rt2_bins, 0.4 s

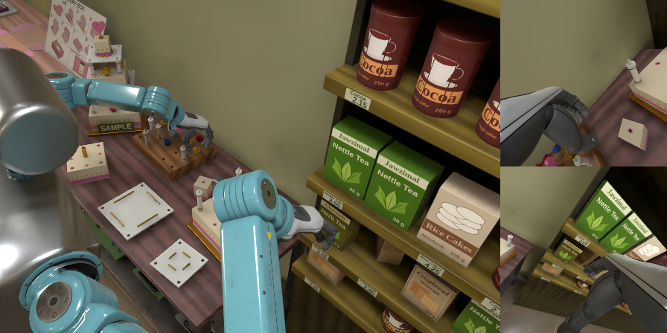R 449 -330 397, 0 0 -100, 98 -18 0, 96, tips 15 -12 123, 21 106 124, 4 106 125. L 591 246 157, 1 0 -100, -100 0 -1, 34, tips 15 -22 124, 24 -72 125, 6 -71 125. Base. Camera 112 -629 1007, 45 58 -68, 81 -59 3

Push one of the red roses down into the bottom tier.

0 128 128 128 128 128 128 0 128 128 128 128 128 128 128 128 128 163 188 109 127 129 182 165 128 128 128 128 128 128 128 128 128 128 128 128
